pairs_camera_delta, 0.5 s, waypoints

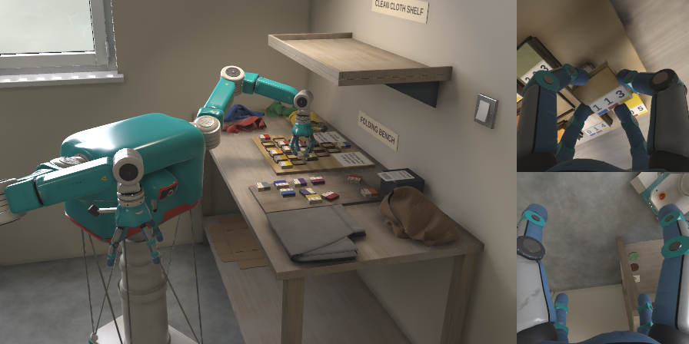R -292 185 1301, 0 92 38, 64 -29 71, 126, tips 0 -73 123, 72 0 123, 0 72 123, -72 0 123. L 175 -80 2176, 0 93 37, 41 34 -85, 42, tips 0 28 122, 28 0 122, 0 -28 122, -27 0 122. Base. Camera 1623, 1 -93 -38

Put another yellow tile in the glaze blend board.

R: position x=+0 y=+0 z=+0 | L: position x=-26 y=-29 z=+86 rotation rx=+0.0 ry=+2.2 rz=+0.9 grip=-15 thumb thumb_x=+0 thumb_y=-6 thumb_z=-2 index index_x=-11 index_y=+1 index_z=-4 middle middle_x=+0 middle_y=+10 middle_z=-3 ring ring_x=+12 ring_y=+1 ring_z=-4 | base forward=+0 left=+0 turn_left=+0.0
